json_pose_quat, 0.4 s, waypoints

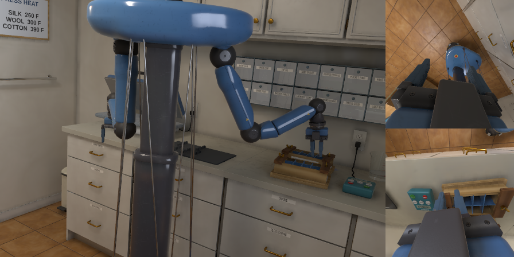R 189 -690 180, 3 -15 -99, 29 95 -14, 24. L 300 343 92, 0 0 -100, 26 -97 0, 94. Base. Camera -1479 -322 591, 97 13 -21, 15 -98 9
{"right": {"position": [0.189, -0.690, 0.180], "rotation": [0.026, 0.143, 0.987, -0.073], "gripper": 0.024}, "left": {"position": [0.300, 0.343, 0.092], "rotation": [0.000, 0.991, 0.131, 0.000], "gripper": 0.094}, "base": [0.000, 0.000, 0.000]}

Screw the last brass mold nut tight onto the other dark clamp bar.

{"done": true}
